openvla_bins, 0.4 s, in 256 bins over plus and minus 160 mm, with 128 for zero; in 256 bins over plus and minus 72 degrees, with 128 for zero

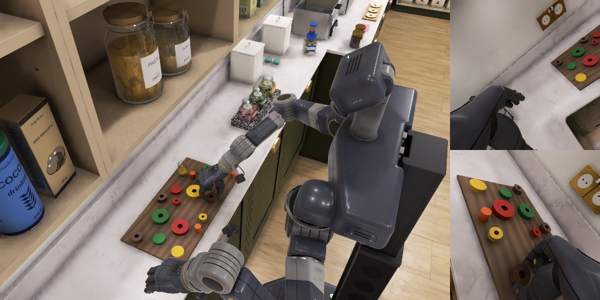R -51 167 1311, 0 73 68, -99 11 -12, 19, tips 15 23 124, 15 68 125, 7 44 71, -10 41 63, -21 40 56. L -102 314 819, 0 73 68, 90 30 -32, 96, tips 15 12 123, 21 -106 124, 4 -106 125, -13 -107 122, -28 -104 102. Base. Camera 1047, 0 -73 -68

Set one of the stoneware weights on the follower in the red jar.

129 104 110 128 129 129 9 128 129 127 129 127 128 128 128 125 128 128 126 127 128 126 128 128 128 128 128 128 255 128 128 128 128 128 128 128 128 128 128 128 128 128 128 128 128 128 128
